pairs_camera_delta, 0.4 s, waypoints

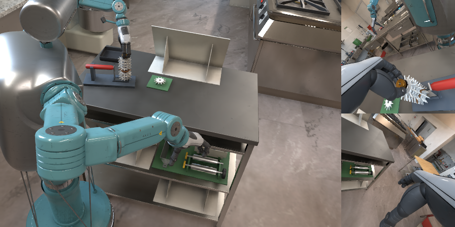R 55 143 923, -9 75 66, 88 -25 40, 96, tips 15 -12 123, 21 106 124, 4 106 125. L -232 -298 1424, -9 74 66, -44 -63 64, 16, tips 14 -31 124, 24 -62 125, 6 -62 125. Base. Camera 904, 9 -75 -66

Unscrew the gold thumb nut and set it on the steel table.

R: position x=+0 y=+0 z=+0 rotation rx=+0.0 ry=+0.0 rz=+0.0 | L: position x=-2 y=+1 z=+0 rotation rx=+3.7 ry=-33.4 rz=-29.3 grip=-15 thumb thumb_x=+5 thumb_y=-24 thumb_z=-9 index index_x=-2 index_y=+12 index_z=-4 middle middle_x=+0 middle_y=+11 middle_z=-5 | base forward=+0 left=+0 turn_left=+0.0
